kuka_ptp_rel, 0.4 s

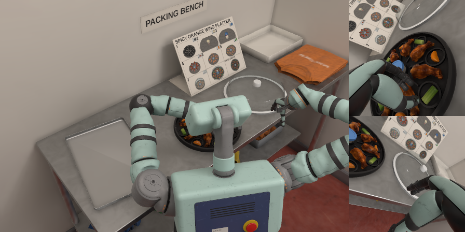R joints 61 141 -30 136 -83 54 -155, 423 -333 141, 0 0 -100, 100 0 0, 81, tips 13 -10 103, 18 89 104, 3 90 105. L joints 126 31 -81 114 106 -105 137, 444 -83 58, -4 1 -100, -99 14 4, 20, tips 12 -23 104, 18 -56 105, 4 -56 105. Torso joints 108. Base. Camera -485 246 1024, 74 -12 -66, -17 -99 -1

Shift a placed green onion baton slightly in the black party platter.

L: PTP_REL {A1 2.95, A2 -3.67, A3 -2.59, A4 -2.20, A5 2.90, A6 -1.08, A7 7.85}
L: GRIP(20.0)
